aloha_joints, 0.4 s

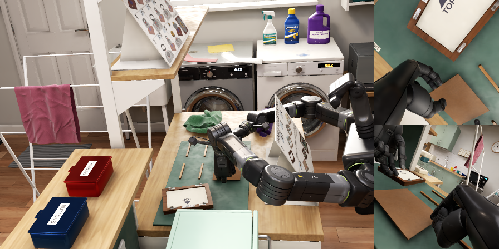R joints 103 38 -84 92 99 -24 4, 637 4 41, 16 57 -81, 60 59 53, 0, tips 22 44 81, 17 48 125, 6 43 75, -10 40 66, -23 39 60. L joints 131 43 -101 84 -62 87 -36, 591 167 80, 17 -78 -60, 16 -58 80, 27, tips 15 -26 124, 24 -68 125, 6 -68 125, -10 -40 66, -21 -40 59. Torso joints 117. Base. Camera 52 1511 975, 41 -81 -43, -91 -41 -9
[2.289, 0.752, -1.757, 1.463, -1.080, 1.512, -0.621, 0.28, 0.015, -0.026, 0.124, 0.024, -0.068, 0.125, 0.006, -0.068, 0.125, -0.010, -0.040, 0.066, -0.021, -0.040, 0.059, 1.801, 0.664, -1.460, 1.611, 1.725, -0.420, 0.064, 0.00, 0.022, 0.044, 0.081, 0.017, 0.048, 0.125, 0.006, 0.043, 0.075, -0.010, 0.040, 0.066, -0.023, 0.039, 0.060, 0.117, 0.000, 0.000, 0.000]

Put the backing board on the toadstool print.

[2.290, 0.752, -1.757, 1.463, -1.080, 1.512, -0.621, 0.28, 0.015, -0.026, 0.124, 0.024, -0.067, 0.125, 0.006, -0.067, 0.125, -0.010, -0.040, 0.065, -0.021, -0.040, 0.060, 1.786, 0.664, -1.462, 1.612, 1.718, -0.410, 0.059, 0.00, 0.022, 0.044, 0.081, 0.017, 0.048, 0.125, 0.006, 0.043, 0.075, -0.010, 0.040, 0.066, -0.022, 0.038, 0.060, 0.117, 0.000, 0.000, 0.000]
